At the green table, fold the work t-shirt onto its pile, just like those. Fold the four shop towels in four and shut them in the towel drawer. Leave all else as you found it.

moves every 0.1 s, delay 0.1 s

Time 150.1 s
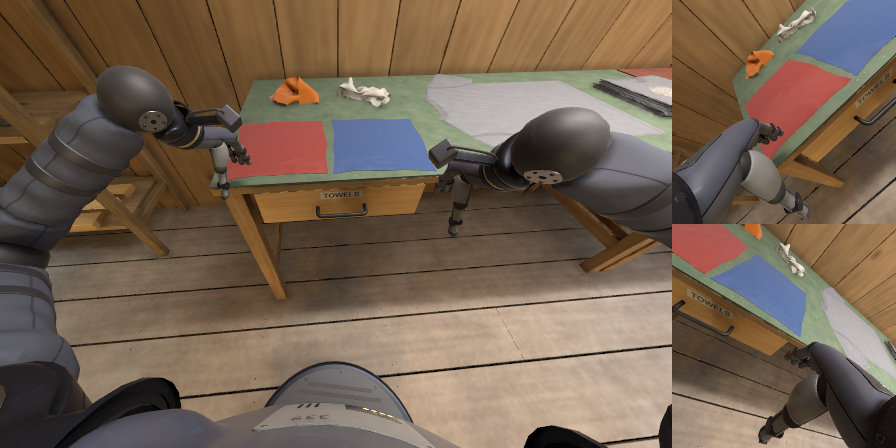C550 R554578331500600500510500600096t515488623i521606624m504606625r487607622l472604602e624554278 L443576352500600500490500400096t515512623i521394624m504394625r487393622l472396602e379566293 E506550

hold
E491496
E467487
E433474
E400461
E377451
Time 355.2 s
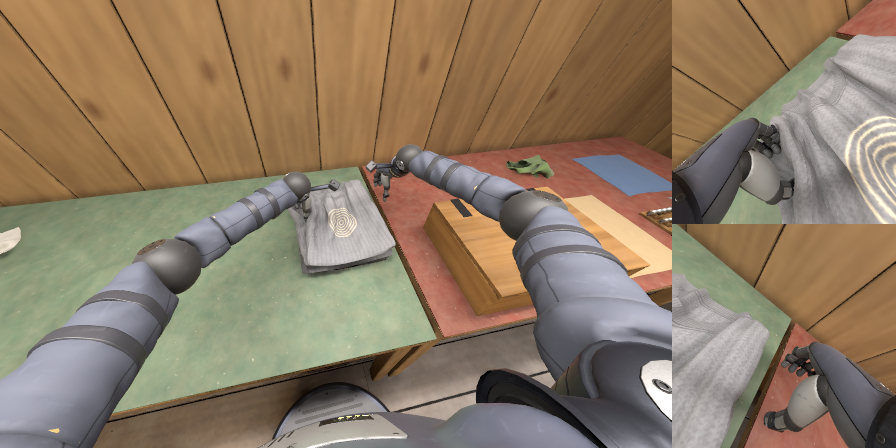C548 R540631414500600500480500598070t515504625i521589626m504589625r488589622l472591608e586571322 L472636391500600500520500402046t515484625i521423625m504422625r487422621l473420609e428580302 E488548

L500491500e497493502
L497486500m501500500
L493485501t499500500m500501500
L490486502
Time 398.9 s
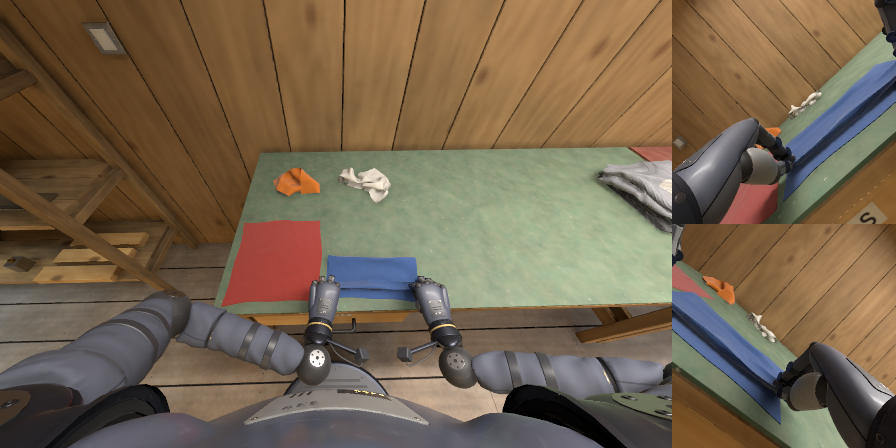C552 R555655316502577564489437577000t514542624i522551626m503548625r488547622l473549610e625591252 L496655317502577564484563424000t514456624i523449626m508449626r488453621l473451609e415612285 E500552

hold
hold
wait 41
Rt504529485i497482491m501493496r500502500l499502500 Lt504472485i496519491m497511494r500498501l499498500
R500499499t502514494i499494497m501502499r499507500l498509501 L500499499t502488494i498504498m497502497r499492501l498493501
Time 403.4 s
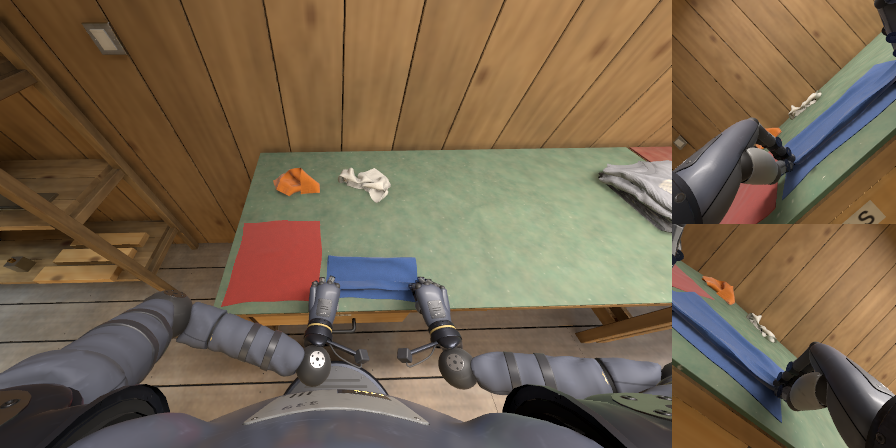C552 R555655316502577564489436576000t514542624i522551626m503548625r488547622l473549610e625591252 L496655317502577564484564425000t515456624i523449626m508449627r488453621l473451609e415612285 E500552

R500499498t501495499i499509500m500511500r499518502l499515500 L500499498t501508500i499492500m497491499r500488500l499484501
R500499497t501487500i499513500m501515501r500512500l500514500 L500499497t502515500i499487500m499487499r500485500l501488500
R500499497t501484501i498516500m501515501l501510499 L500499497t503517501i498484500m499488499l501489500
Rt500489501i499508499m501508501r501504499 L500499498t501512501i499491499m499493500r500493500l501495499
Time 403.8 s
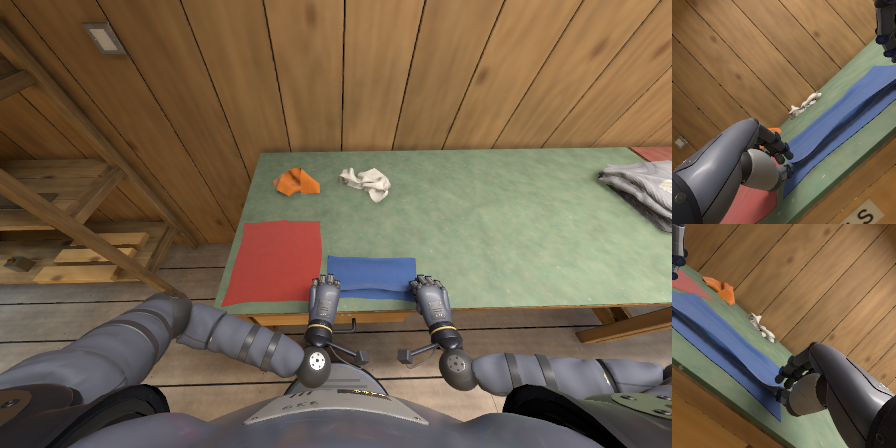C552 R555655315502577564489436576015t515532624i521563626m504562625r487561622l472564610e625591251 L496655316502577564484564425015t515468624i521438626m504437625r487438622l472437610e415612284 E500552

R500500498t500496500i500501499m500502500 Lt500504500i500498499m500498500
Rt499500500m500499500 L500500499
Rt500501500 Lt499500500l500499500
hold
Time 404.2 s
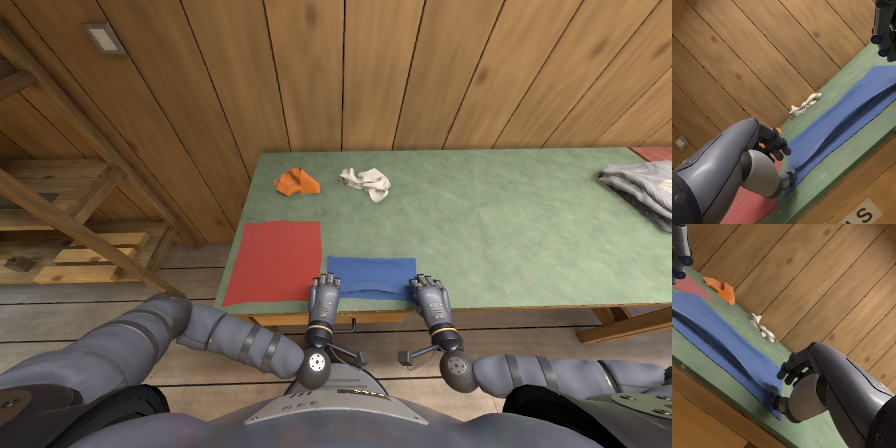C552 R555655315502577564489436576020t515529624i521564625m504565625r488564622l472566609e625591251 L496655315502577564484564425021t515471624i521435625m504435625r487435622l472434609e415612284 E500552

hold
R500498494 L499498494
R501496487499500500500 L499496487499501500500
R502492480497498500500 L499493480497503499500
R503488477495495500500 L500489477495505499500e493498499
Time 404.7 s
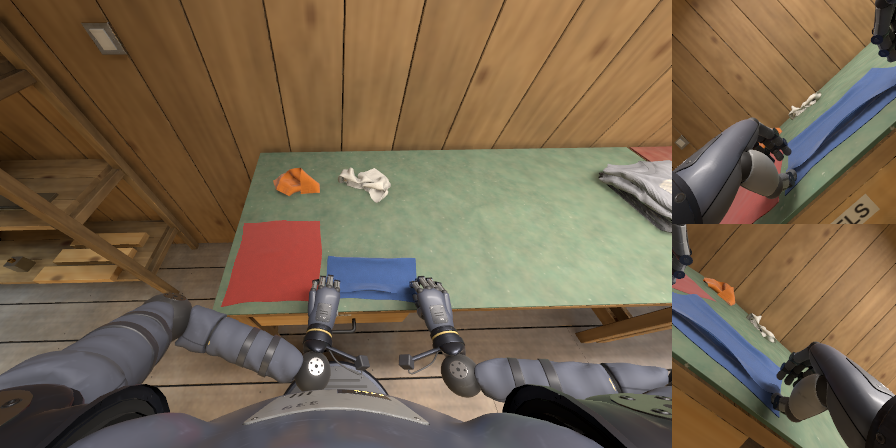C552 R555654312501577564489437577020t515530624i521564625m504564625r488564622l472566609e625590250 L496654313502577564483563424021t515471624i521435625m504435625r487435622l472433609e414613283 E500552

R505484480493491501500 L500485480493507500500e489492504
R507482485490488500500 L499482486490510501500e484486508
R509482493489487500500 L499481493489511501500e481482511
R510481499489487499500 L499481498489511501500e482479513
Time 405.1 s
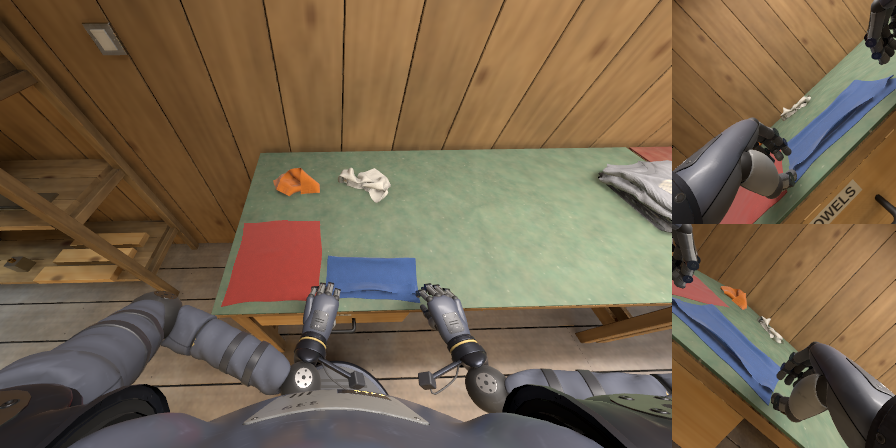C551 R557648304494583555479445581020t515530624i521564625m504564625r488564622l472566609e632577246 L496648304509583555475555420021t515471624i521435625m504435625r487435622l472433609e409610284 E500552

R512481503489487499500 L501481502489510502500
R514482505489487499500 L502481502489510502500
R516483507490486498500 L503483502490510502500
R517483508490486497500 L504483502490510502500
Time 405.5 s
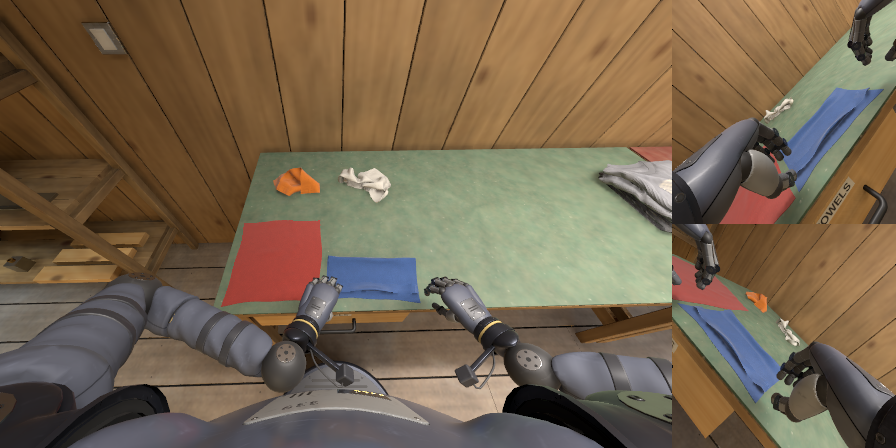C552 R562641303487591539463459583020t515530624i521564625m504564625r488564622l472566609e637557242 L496641304514591539462541417021t515471624i521435625m504435625r487435622l472433609e403601290 E500552

R517485509491488497500 L504485501491509502500
R516488509493490498500 L504488501493507502500e498481514
R513491508495492499500 L503491501495505502500
R508494507497494499500 L503494501496504502500
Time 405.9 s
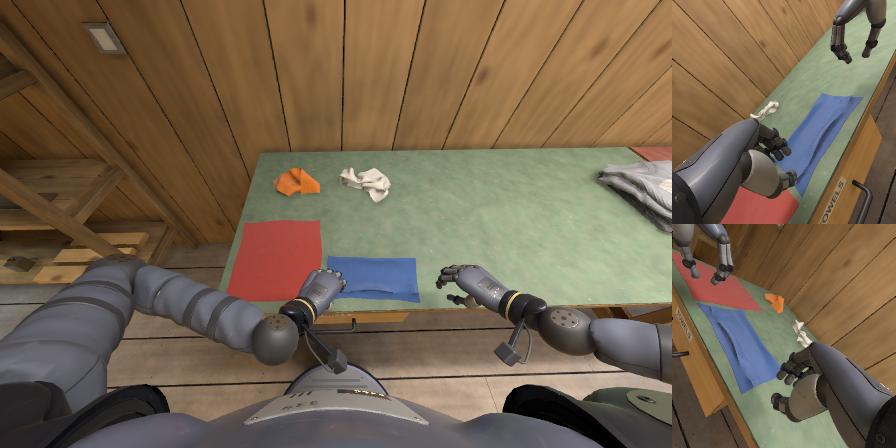C552 R570634307485596524446472579020t515530624i521564625m504564625r488564622l472566609e637543236 L498634304515596524449529419021t515471624i521435625m504435625r487435622l472433609e401591297 E500552

R503497504498497499500 L501497500
L500499500
hold
hold
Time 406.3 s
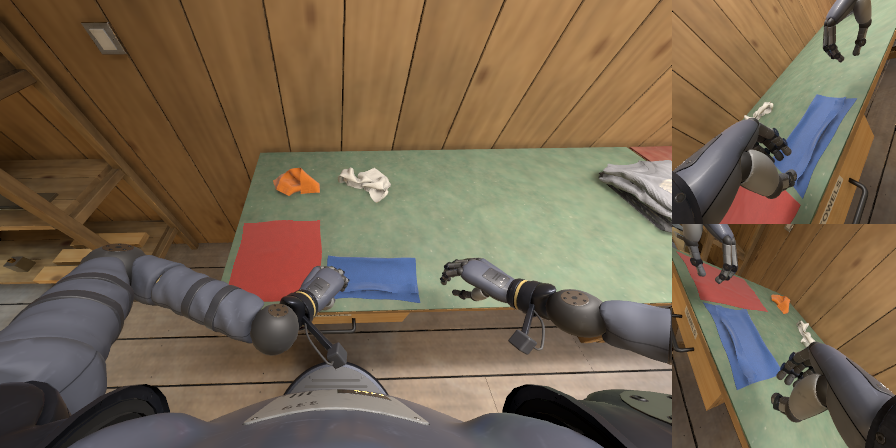C552 R571633308485597520442475578020t515530624i521564625m504564625r488564622l472566609e637542237 L499633303514597521447526419021t515471624i521435625m504435625r487435622l472433609e401589297 E500552

R496500503t500503500i500498500m500496500r500495499l500495500 L501501504t500497500i500502500m500504500r500504500l500504500
R492501505499501499500t500504500i500497500m500495500r500494499 L502503508498499501500t500496500i500503500m500505500r500505500l500505500
R487503508497501498500i500497500m500495500l500494500 L502505513497499502500t500496500r500505500l500505500
R483505510497501498500t500503500i500497500m500495500r500495500l501494500 L502506516497499502500t500496500i500503500m500505500r500505500l500505500
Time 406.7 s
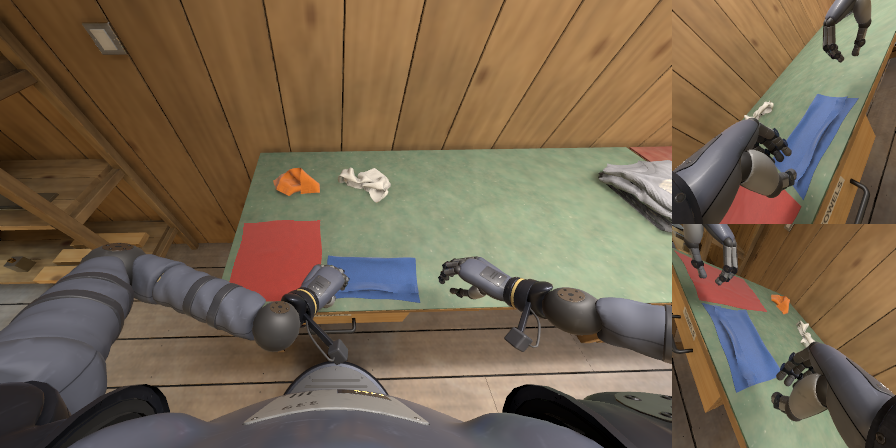C551 R570633309485597520443475578015t515532624i521563625m504561625r488561621l472563609e637543239 L499634305513597520447524419017t515469624i521437625m504438625r487438622l472436609e401589298 E500552

R482506510497501497500t500503500i500497500m500495500l501494500 L502506517497499502500t500496500i500503500m500505500r500505500l500505500
R483506510497501497500t500503500i500496500m500495500r500496500l500494500 L503507516496499502500i500503500m500505500r500505500l500505500
R483507509496501498500t500503500i500496500m500495500r500495500l500495500 L503508515496499502500t500496500i500504500m500505500r500505500l500505500
R484508510496501498500t500503500i500496500m500495500 L503509514496499502500t500496500m500505500r500505500l500505500e506494507
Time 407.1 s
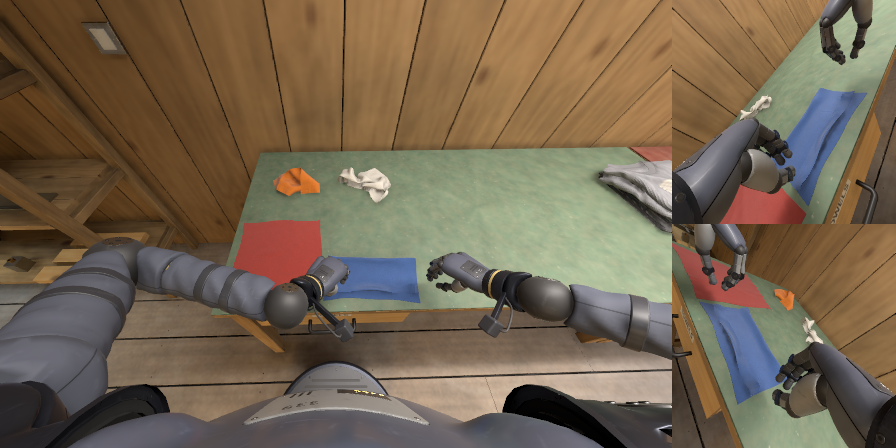C552 R563636313489598516443481580007t515535624i521559625m504555625r488556621l473556609e637555242 L500636312510598516447518417008t515465624i521440625m504444625r487444622l472442609e402587300 E500552

R484509510496500497500t499503501i500496501r500496500 L503510514496499502500t500496500i500504500m500504500
R484510511496500497500t499504500i500496500 L503510514496499503500t500496500i500504500l501502500
R485511511496501497500t500504500i500495500 L503511513497499503500t500496500i500504500
R486511511497501497500t500504499i500497499m500499500 L503511512497499502500i500504500
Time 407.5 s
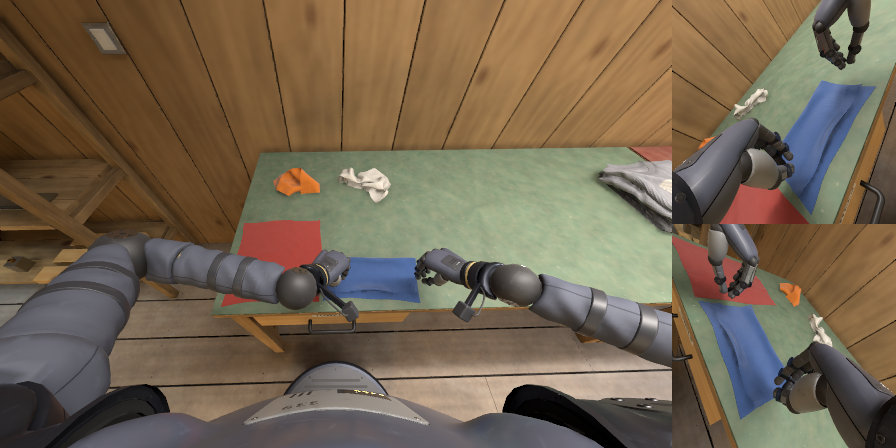C552 R555640318494599509443489582000t515540625i521553626m504551625r488551621l472553609e633575247 L501641318506599509448511415000t515460624i521445625m504449625r487449622l472447609e406585303 E500552

R487512510497501497500t502514495i499492497m500496498 L503512511496499502500i500501500m500501500
R488513510496501497500t503525489i498487494m500493496 L503512511496499502500t501487495i499506497m500504498
R489514510496501498500t504527487i498485493m501493496 L503513510496500502500t503476489i499512495m500507497
R490515509497501498500t503517493i499490496m501496498 L502514509496500502500t503473487i499514494m500507496
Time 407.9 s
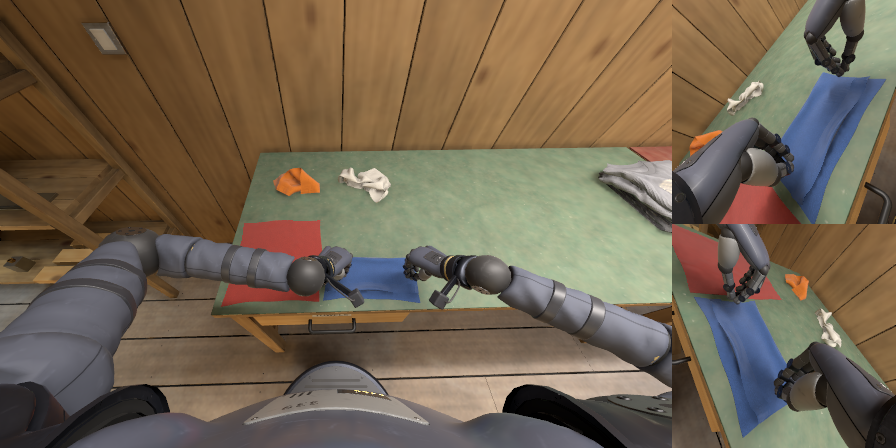C552 R551645321498600504444495583000t514544623i521552625m504549625r488551621l472553609e629584251 L502646322503600504449505414000t515458624i521447625m504450625r487449622l473447609e408586304 E500552

R491517506498501498500t502507497i502494498m500498499 L502515507t502484493i499509497m500505498
R494518503499500499500t501499499i504498499m499500500 L502516503499499501500t501494498i498505498m501502499e506503501
R497516497i502498499 L501515496t500503500i498501499m501500500e505505499
R498513490500500500500t501499499 L500512490500500501500t500502500i499502499
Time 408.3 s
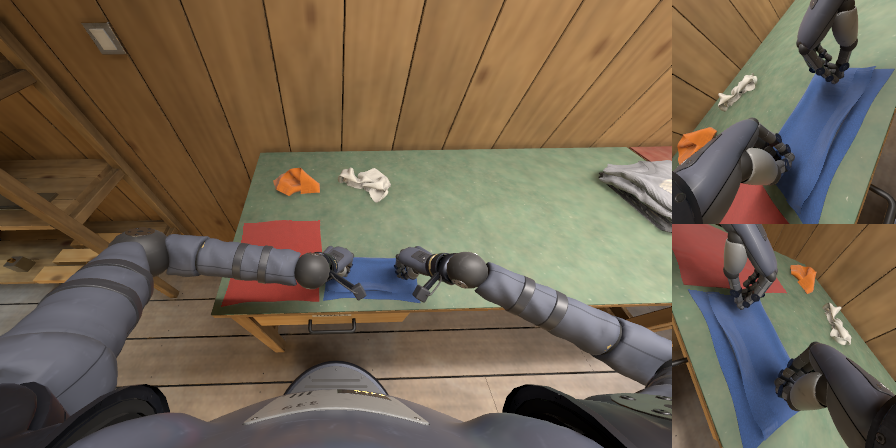C552 R547652324500600500445500583000t514544623i521553625m504549625r488551621l472553609e624592254 L503652325501600500449500414000t515453623i522446626m504451625r487449622l473447609e411587305 E500552

R500508484i500499500 L500508484
R500503480 L500503482
R501500481m501500500 L501500483i500502500
R500500484t500502500 L500499485
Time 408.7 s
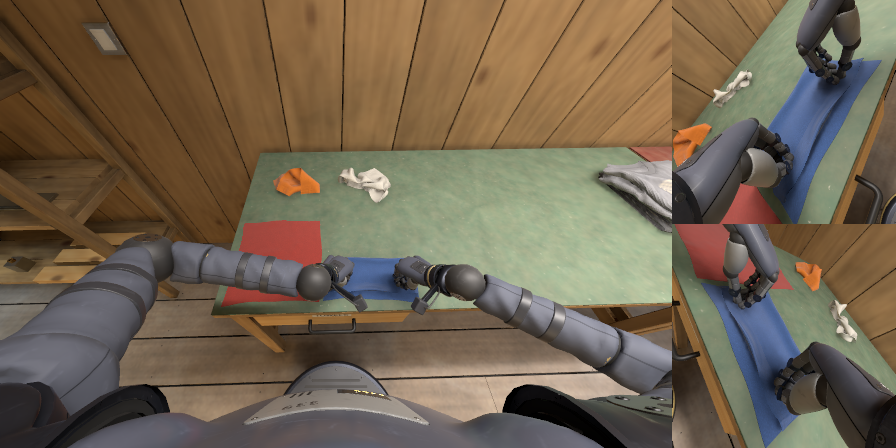C552 R547656317500600500445500583000t515542623i521553625m503549625r488551621l472553609e625592250 L503656319500600500449500414000t515456623i522446625m504451625r487449622l473447609e411591303 E500552

R500500488i500498499 L501500488
R500500492 L500500492m500501500r500504500l500503500
R500499496 L500500496t501488495i499508496m500504498l500504500
Lt503476488i498514493m500507496
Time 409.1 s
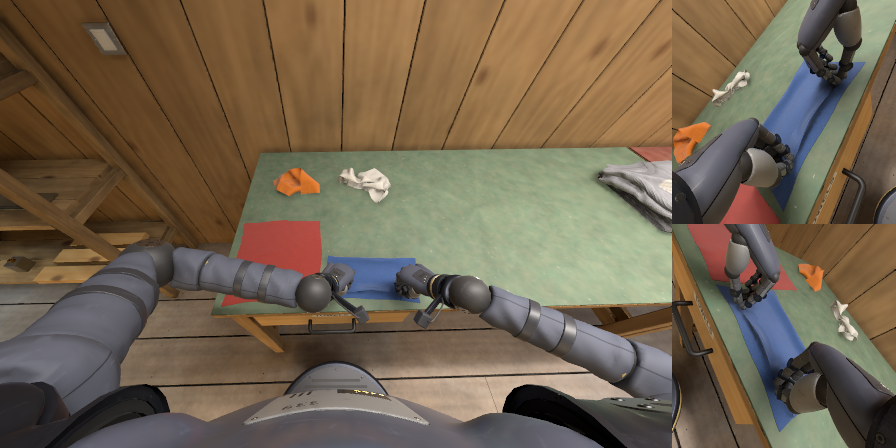C552 R547656313500600500445500583000t515542623i522552625m504550625r488551621l472553609e625591248 L504656314500600500449500414000t515456623i522446626m504451625r487450622l473448609e411592302 E500552

Ri499498500 Lt504471484i498517491m500508495
Lt504472485i498517492m501508496
Rt501503500i499497499 Lt504478488i499515493m501505497r500496500l500496500
R503498500 L502498501t504487493i502511496m502503498
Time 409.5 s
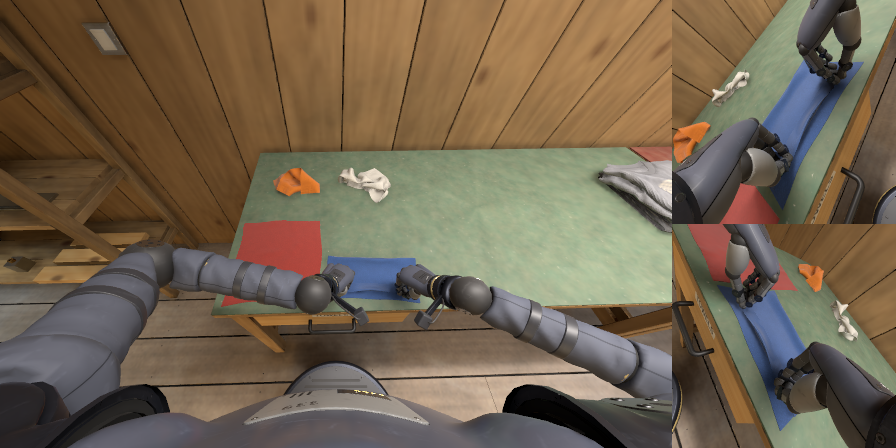C552 R547656313500600500445500583000t515542623i521552626m504550625r488551621l472553609e626591247 L503656314500600500449500414000t513451621i519446625m502452624r487453622l473451609e411593302 E500552

R505495501 L504495504t502495497i502507498m501501499
R509493503 L506493507t500505501i501502500m500499501
R511492504 L508493509t499505501i499500500m500499501
R511493505 L510495510e510495508
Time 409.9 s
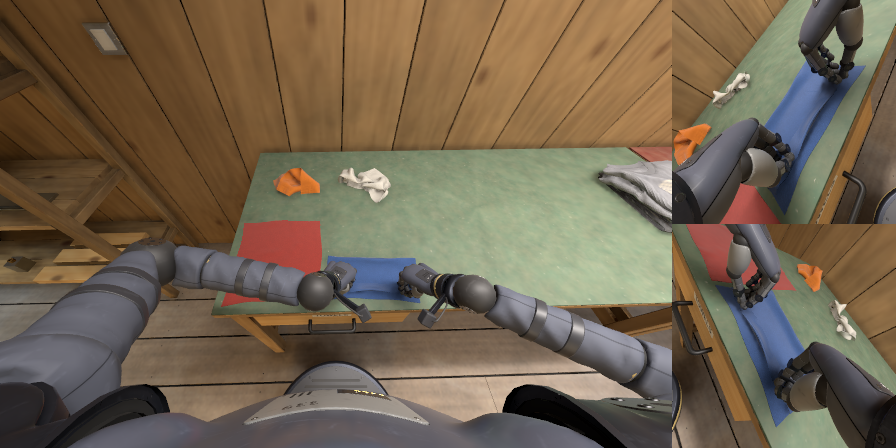C552 R549654313500600500445500583000t515542624i521552625m504550625r488551621l472553609e627588247 L505654315500600500449500414000t515453621i523446626m504451624r487449622l473447609e413592303 E500552

R509495505 L511497511e511496508
R508497505t500502499i500498499 L512499510500499500500i500501500e512498506
R508498505500499500500 L512499510
R507498505 L513499510500498499500
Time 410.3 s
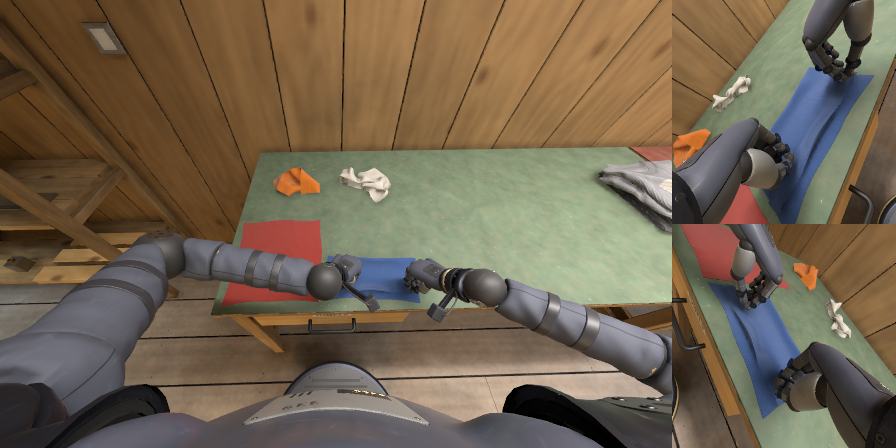C552 R553652315500600500445500583000t515542624i521553625m504550625r488551621l472553609e629584248 L509653320500600500450500414000t515455622i522445626m504451625r487449622l473447609e417590306 E500552

R506499504 L513499509
R506498504500499500500 L513500508500498500500i500502499
R506498504t501502500i500497500 L514501508500498500500
R505499504500499500500 L514503507500497500500
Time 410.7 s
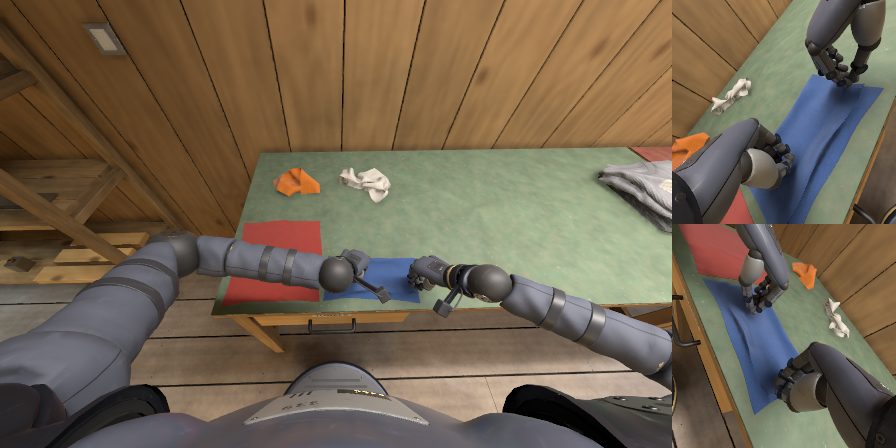C552 R556651317500600500444500583000t515542623i521553625m504550625r488551621l472553609e630581248 L515653324500600500452500412000t515455622i522446626m504451625r487449622l473447609e423591307 E500552

R504499504500499500500i500497499 L513505505500497500500
R503499503500499500500 L511507500
R502499503 L509507495
R501500502 L506505490i499502500e507504499
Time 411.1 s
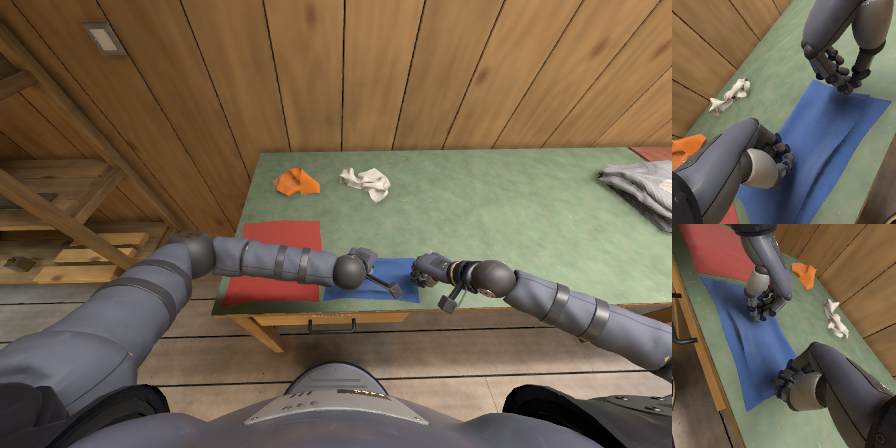C552 R558651319500600500442500582000t515542624i521552626m504550625r488551621l472553609e631580249 L521655325500600499455500411000t515455622i522446626m504451625r487449622l473447609e430594307 E500552

R500500501t500503499 L503503487e504503499
R500500501 L501501484e502504498
L500500483e501505497
L500500484t500501500m500501500r500502500l500501500e502505497
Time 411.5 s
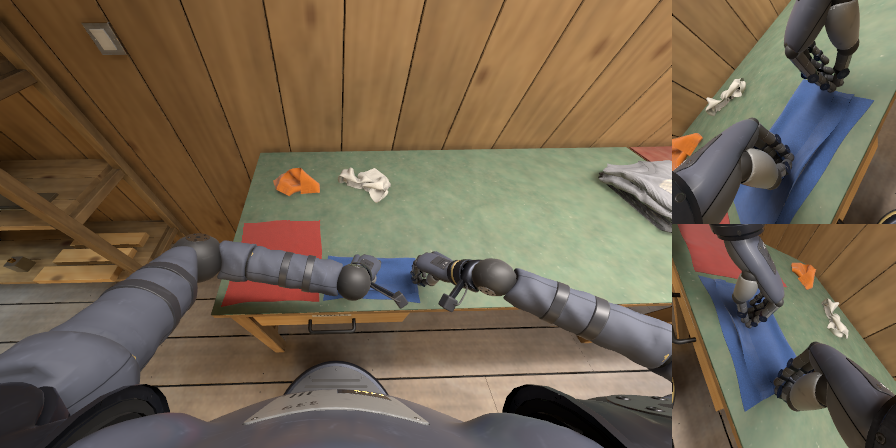C552 R558651319500600500442500582000t515543624i521553626m504550625r488551621l472553609e631580249 L522656320500600500455500411000t515455622i522446626m504451625r487449622l473447609e431595306 E500552

L500500484t501490496i499508496m500503498r500504500l500504500e502505497
R500499501 L500500485t503478489i498514493m501506496e502504497
L501500487t504473486i498517492m501507496
L500500491
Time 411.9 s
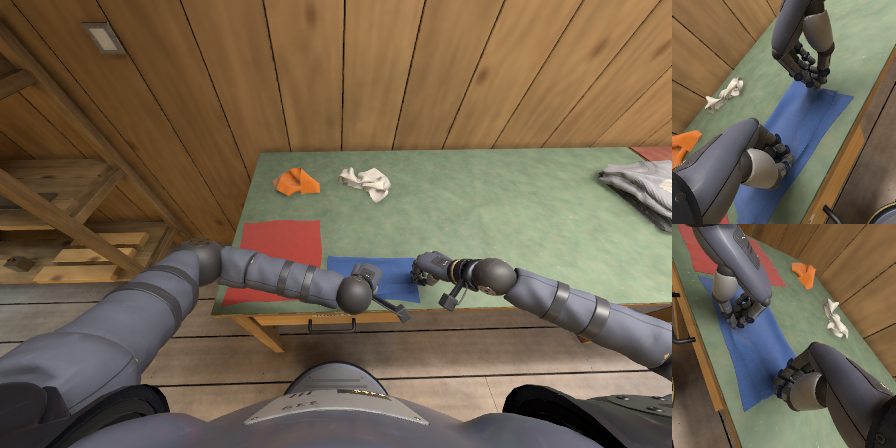C552 R558650320500600500442500582000t515543624i521553626m504550625r488551621l472553609e631580249 L522656314500600500455500411000t515453621i521447625m504452624r487452622l472450610e431597305 E500552

L500500493t504476487
Lm501508496
Lt505476488i499519492
hold
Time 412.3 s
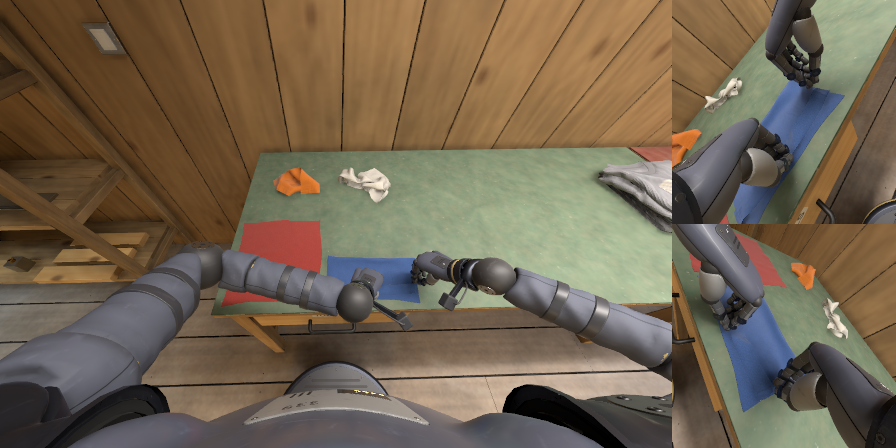C552 R558650320500600500442500582000t515543624i521553626m504550625r488551621l472553609e631580249 L523656311500600500455500411000t514450621i521446626m503452624r487453622l472451609e432598305 E500552

Li499519491
Lt505476487i500521491m502508496
hold
Lt505477487
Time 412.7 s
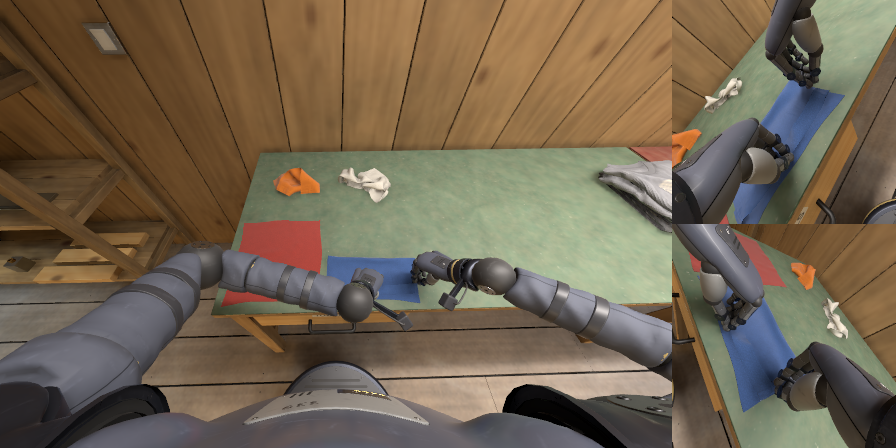C552 R558650320500600500442500582000t515543624i521553626m504550625r488551621l472553609e631580249 L523656311500600500455500411000t514448621i521445626m502453624r487453622l472451609e432598305 E500552

Lm503508496
hold
hold
Lt503476486i498522490
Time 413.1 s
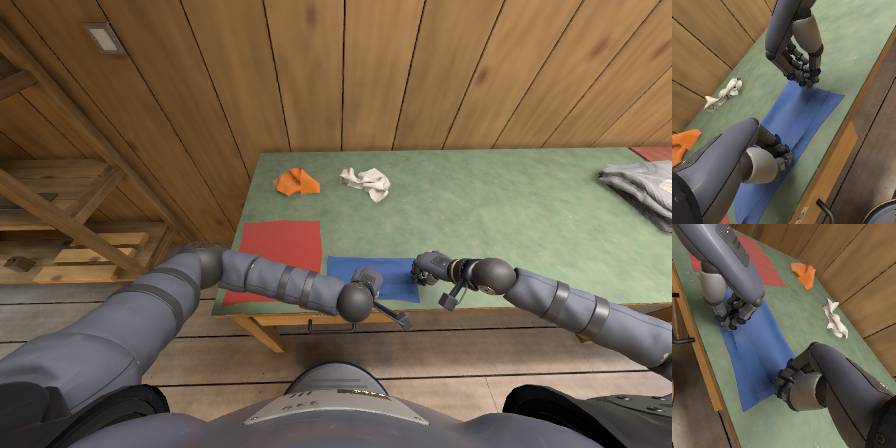C552 R558650320500600500442500582000t515543624i521553626m504550625r488551621l472553609e631580249 L523656311500600500455500411000t517449622i521444627m507453625r487453622l472451609e432598305 E500552

hold
hold
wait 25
R500499502500501500500 L498495501500499500500
R499497505500503500500t501500500i499499500m500502500r499503500l500503500 L496490503500498500500t501482490i496517492m498506496r500497500l499497500
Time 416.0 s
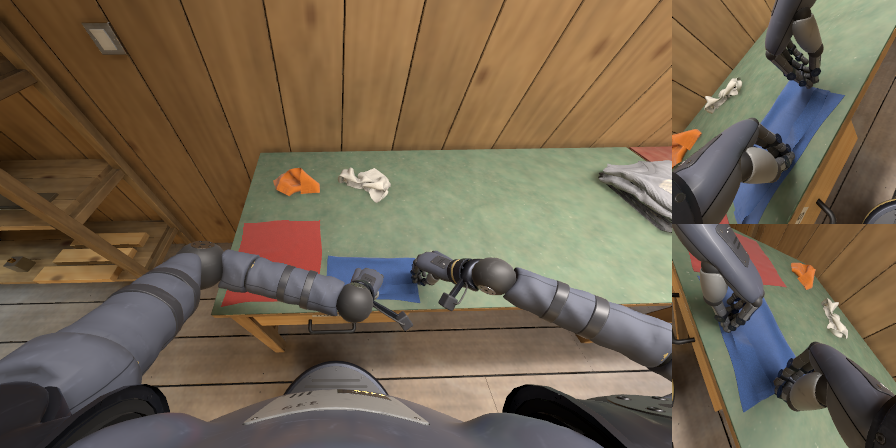C552 R558650320500600500443500582000t515543624i521553626m504550625r488551621l472553609e631580249 L522656311500600500455500410000t518449622i524444627m507453625r487453622l472451609e432598305 E500552

R499496510500506499500t500492500i500506500m500508500r499508500l500506500 L493486507500496500500t499501498i498503497m497495499r500493500l498491501
R498495512499508499500t500486501i500512500m500512501r500510500l499511500 L490485511500495500500t498519503i499493499m497484500r500483501l499485501
R498495513499509500500t500485500i500514500m500514500r500513500l500510500 L487487514499495500500t499521503i500492499m498482501l500484500
R498496512499509500500t500490500i500509500m500510500l501508500 L484491516499495501500t499523504i500491500r501491499e488490504
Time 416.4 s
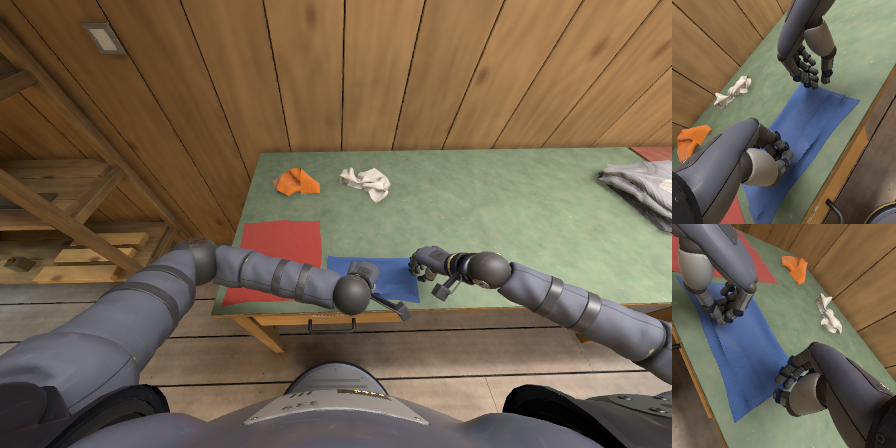C552 R558649324500600499450501587011t515534624i521560626m504559626r487559621l472561609e629583251 L519650314500600500460500408000t516455622i522441625m504445624r487442622l471440610e430596305 E500552

R498496511499508499500i500504500r500507500l501507500 L483494516498494501500i499494500m500493500r500494499l501494499e488490504
R498497510498507499500l500505500 L483495517498494501500m500497500l501497499
R499498510498507499500 L484496518498495501500
R498498509498507499500 L483497518498495501500
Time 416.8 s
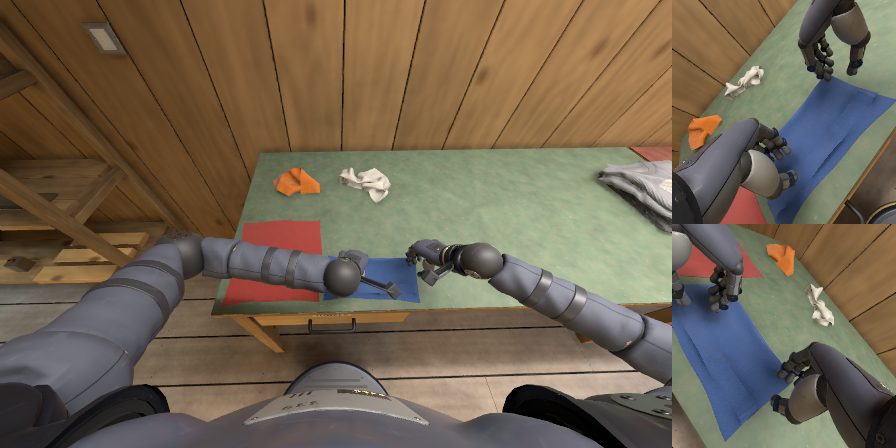C552 R557647329501600497460503592025t515527624i521567626m504567625r487567621l473569609e626587254 L512648321499600497468497405024t515472624i521433625m504433625r487434621l472431609e424592307 E500552

R498498510498507499500 L484498518498495501500
R498499511497507499500 L485498519497495501500
R499501512497507499500 L486500520497495501500
R499502513497507499500 L487502521497496500500
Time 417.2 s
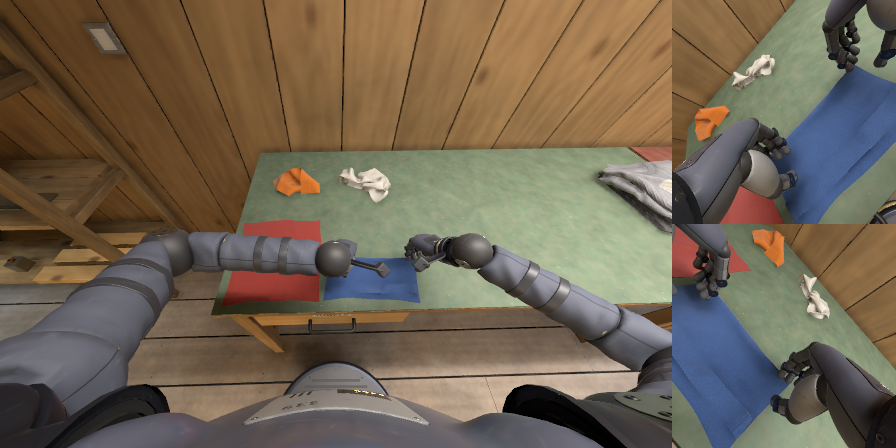C552 R557647334502600493472508596025t515527624i521567626m504567625r487568621l472569609e622593259 L505647330498600492476492403025t515473624i521433625m504433625r487433621l472431609e419589307 E500552

R498504512497507499500 L489504521497496500500e495493502
R498505512496507499500 L489505521496496501500
R498509511497506499500 L490509518497497501500
R499513510498504499500 L493514515498498500500
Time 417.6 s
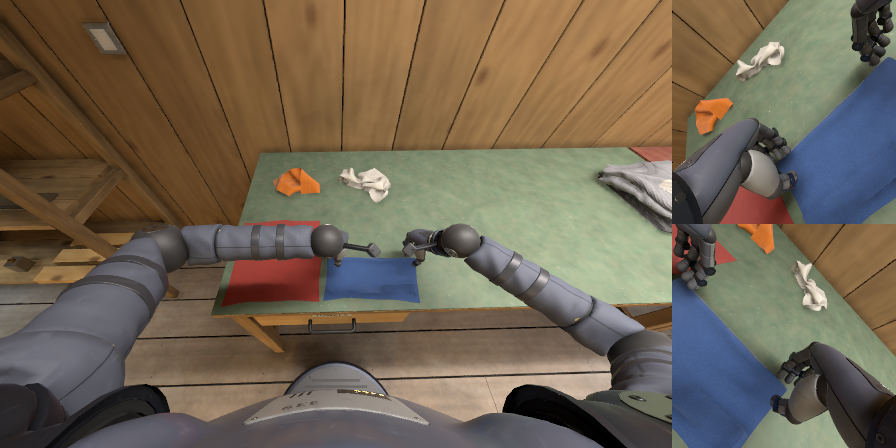C552 R556649339502599487481513597025t515527624i521567626m504567625r487568621l472569609e617597264 L500649339498599487481487403025t515473624i521433625m504433625r487433621l472431609e417587307 E500552

R499517506499502499500 L496517509
R500517503 L498516504
R500514500 L499514500
R500509499 L500510499
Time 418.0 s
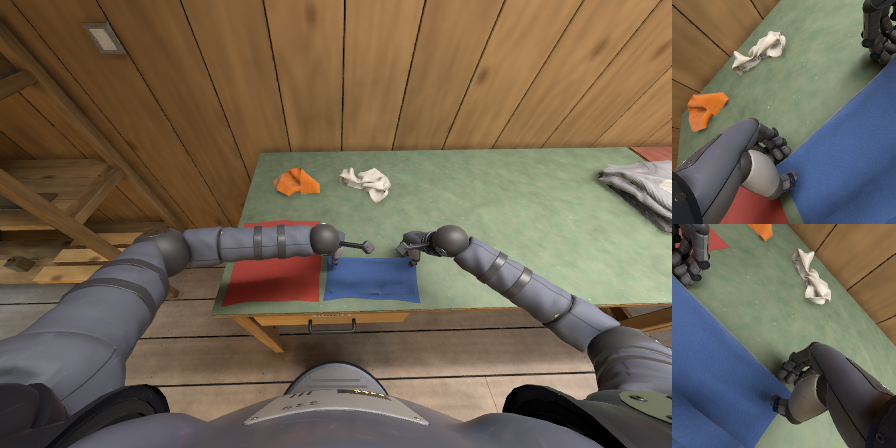C552 R556656340503599486483514598025t515527624i521567626m504567625r487568621l472569609e615600264 L499656341498599486482486403025t515473624i521433625m504433625r487433621l472431609e417589306 E500552

R500505499 L500505500
R500502500 L500502500
hold
hold
R500502498t500504500i500495500m500495500r500496500l500495500 L500502498t500495500i500504500m500505500r500505500l500505500
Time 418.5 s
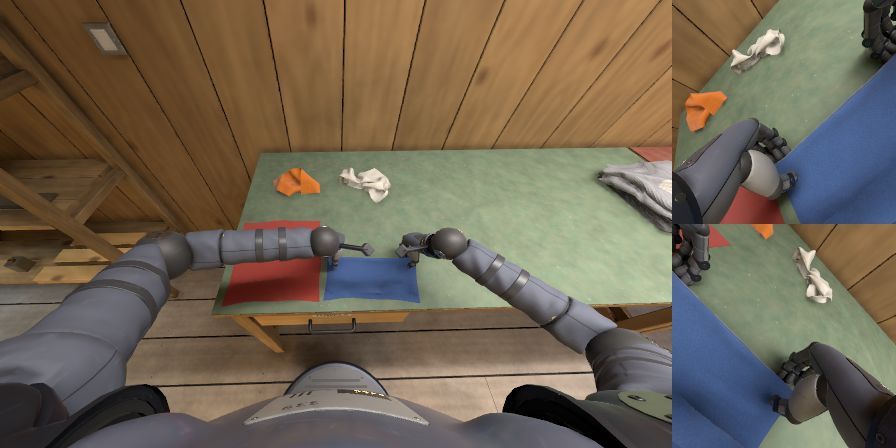C551 R556657341502599487483513598025t515527624i521566625m504567625r487568621l472569609e614601264 L499657342498599487482487403024t515473624i521434625m504433625r487433621l472431609e418591306 E500552

R501502497 L500502497
R501502496t500504500i500495500m500495500r500496500l500495500 L499502495t500495500m500505500r500505500
R501502496t500504500i500495500m500495500r500495500l500494500 L499502495t500496500i500504500m500505500r500505500l500504500
R501502495i500495500m500495500l500494500 L499502495t500496500i500504500m500505500r500505500l500504500
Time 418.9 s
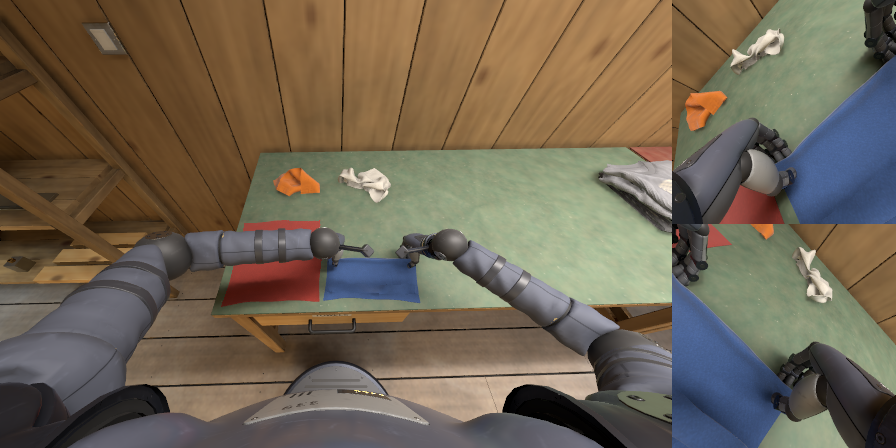C551 R556657340502599487483513598016t515531624i521561625m504562625r487563621l472564609e614601263 L499657341498599487482487403015t515468624i521438625m504438625r487438621l472436609e417591305 E500552

R501502495t500503500i500494500m500495500r500495500l500494500 L499502496t500496500m500505500r500505500l500504500
R501502496t500503500i500494500m500495500r500495500l500494500 L499501496499500501500t499496500i500504500m500505500r500505500l500504500
R501501496t500504500i500494500m500495500r500495500l500494500 L499501495t499496500i500504500m500505500r500505500l500504500
R501501496i500494500m500495500r500495500l500494500 Lt500496500i500504500m500505500r500505500l500504500
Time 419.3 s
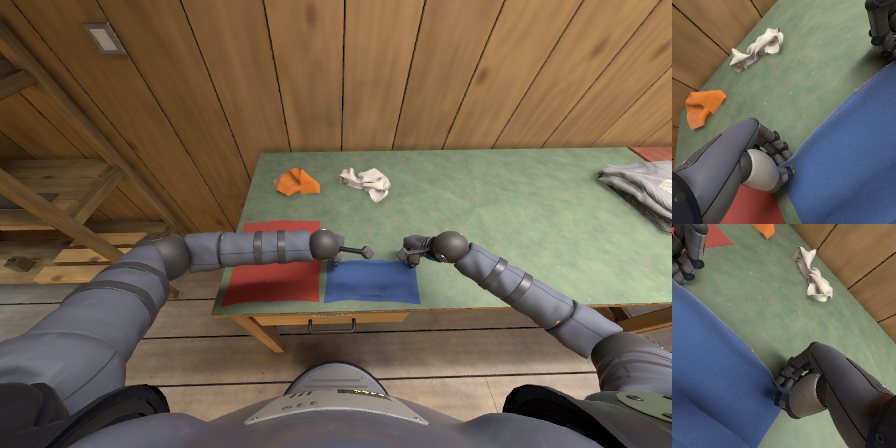C552 R556657338502599487483513598004t515535624i521554626m504555626r487556621l472556610e615600262 L499657339498599486482486403004t515463624i521443625m504445626r487445622l472441609e417591305 E500552

R501501497t500504500i500494499m500495500r500495500l501494500 L499501497t500496500i500504500m500506500r500505500l500505500
Rt500504500i500494498m500495499r500495500l501495500 Lt500495500i500504500m500506500r500505500l501505500
Rt500505500m500495500r500495500 Lt500495500i500505500m500506499r500505500l501505500
Rt500503499i499497499m500497499r500495500 Lt500493500i500505500l500505500
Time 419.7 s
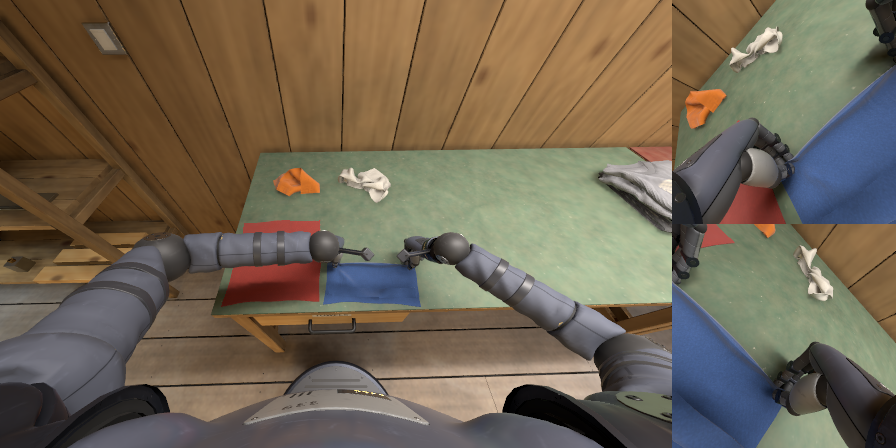C551 R556657337502599487483514598000t515536625i522551626m504551626r487551622l472550610e616600262 L499657338498599486482486403000t515461625i521446626m504449627r487451622l472447609e417591305 E500552

Rt501515495i498492497m500496498 Lt500497499i500506499l500504500
Rt503528488i498484493m501492495 Lt500490497m501505498
Rt504536482i498480490m501490494 Lt502474491i499514495m501509496
Lt504462484i498519492m501511494
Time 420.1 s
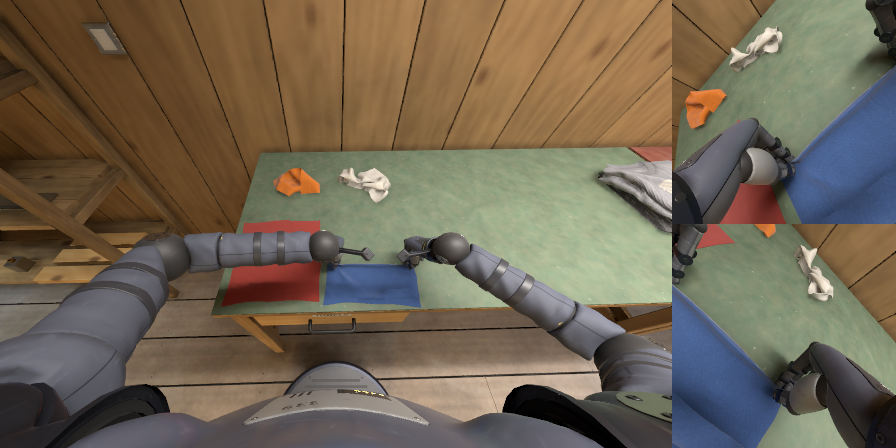C551 R556658337502599486483514598000t515536625i518550625m504550626r487547622l473549610e616600262 L499657338497599486482486403000t515462626i521448626m504451627r487453622l472451609e417591305 E500552

Lt504458480i497521490m501512493
hold
hold
hold
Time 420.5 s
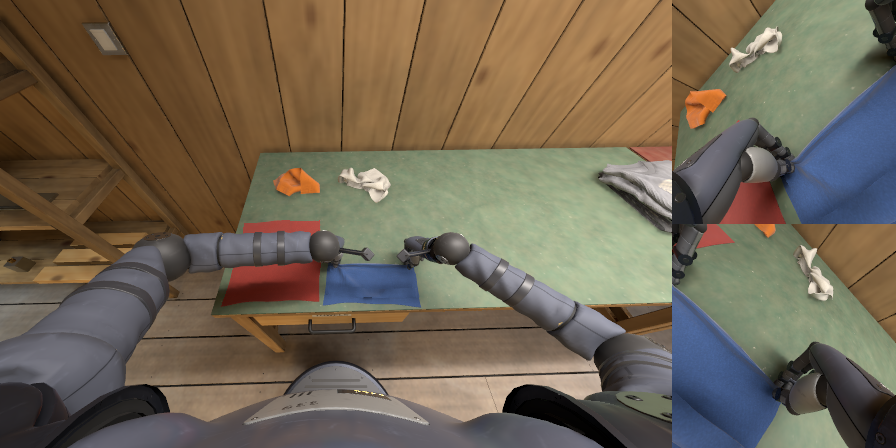C551 R556658337503599487483514598000t516537625i521550626m505550626r487547622l473549610e615600262 L499657338497599486482486403000t516459626i522448626m506450627r487453622l472451609e417591305 E500552

R499501500
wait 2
R500496500 L500497500501500500500
R500491499501500501500 L500492499502500499500
R500485497503500501500 L500486497503500499500e496494502
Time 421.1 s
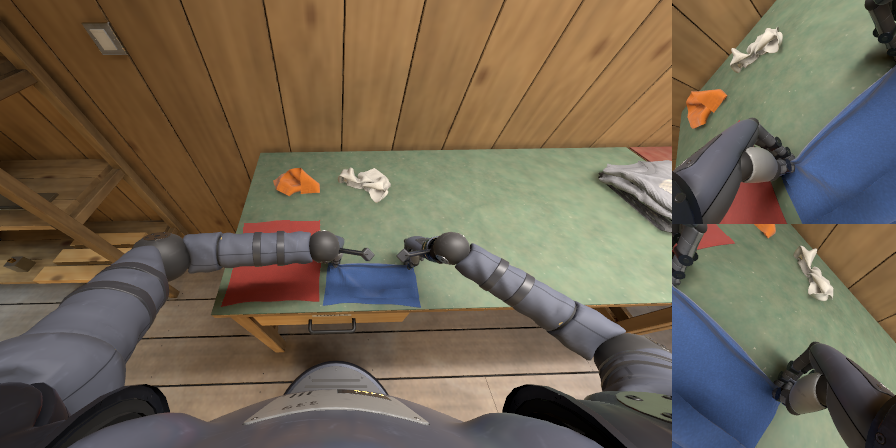C552 R556656337502599487483514598000t516537624i521550626m505550626r487547622l473549610e616600262 L499656338497599487482487403000t516459626i522448626m507450627r487453622l472451609e416591305 E500552

R499482495504500500500 L500482495503500499500e496492503
R500481494504500500500 L500480494503500500500
R500481494503500501500 L500480494504500500500
R500481493503500501500 L500481493504500499500
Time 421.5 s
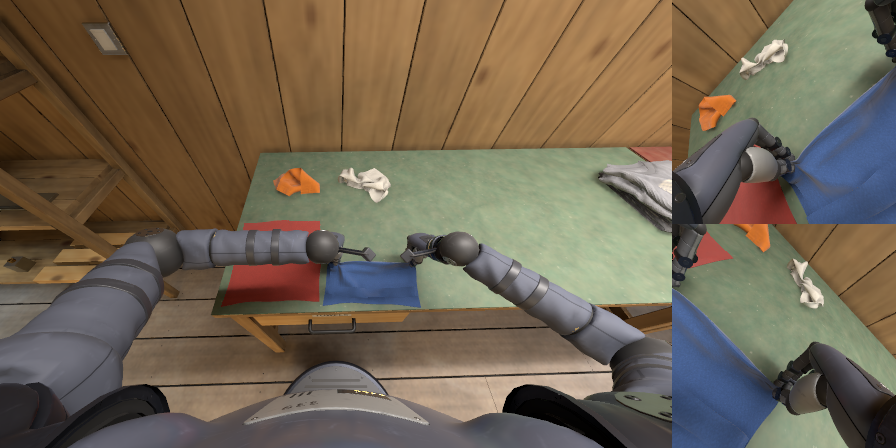C551 R556649335502600492483508598000t516537624i521551626m505550626r487547622l473549610e618597260 L499649336498600492482491402000t516459626i522448626m507450627r487453622l472451609e415589306 E500552

R500482492503500500500 L500482492503500499500
R499482490503500500500 L500482491503500500500
R500482490503500501500e509488495 L500482491503500500500
R500485491503500501500e509488495 L500484491502500499500
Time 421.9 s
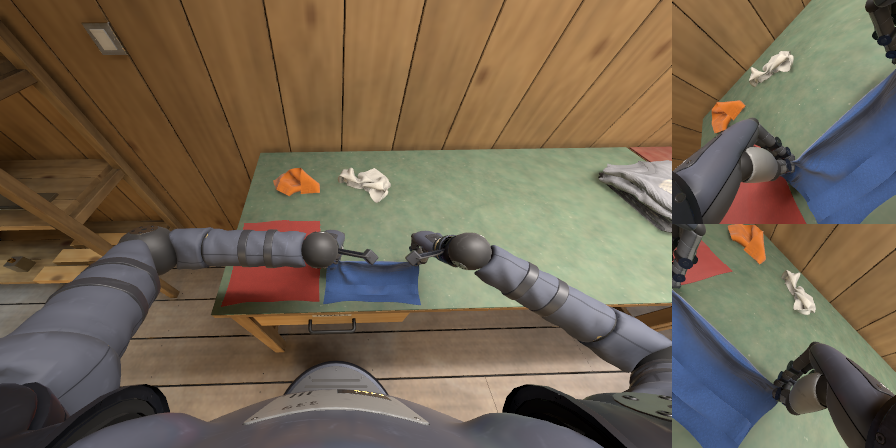C552 R556641332501600497483503599000t516537624i521551626m505550626r487547622l473549610e622594257 L499641333499600497482497402000t516459626i522448626m507450627r487453622l472451609e413587306 E500552

R500488492 L500487491502500500500
R500491493501500500500 L500491493502500500500
R500493495501500500500 L500494495
R500496497
